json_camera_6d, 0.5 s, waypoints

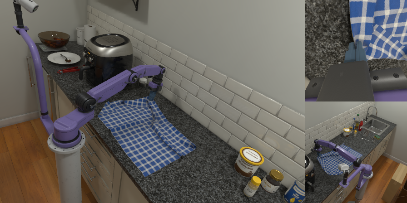R -10 -22 1468, -29 86 41, -67 12 -73, 4. Camera 809, 16 -83 -53
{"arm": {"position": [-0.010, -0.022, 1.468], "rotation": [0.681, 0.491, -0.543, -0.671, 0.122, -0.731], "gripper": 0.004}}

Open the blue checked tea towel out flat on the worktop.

{"arm": {"position": [-0.013, -0.002, 1.482], "rotation": [0.685, 0.491, -0.539, -0.668, 0.126, -0.733], "gripper": 0.000}}
